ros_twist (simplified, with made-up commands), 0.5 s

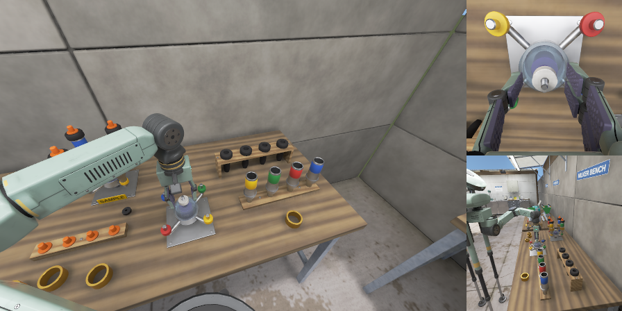R 615 28 133, 0 0 -100, 0 100 0, 56. Base. Head -17 40. Camera 237 -24 597, 73 -22 -64, -29 -96 0

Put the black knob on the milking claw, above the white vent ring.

twist: {linear: {x: 0.016, y: 0.039, z: 0.097}, angular: {x: 0.00, y: 0.00, z: 0.13}}
gripper: {position: 0.056}
cmd_vel: {linear: {x: 0.000, y: 0.000}, angular: {z: 0.000}}
head: {pan: 0.00, tilt: 0.00}
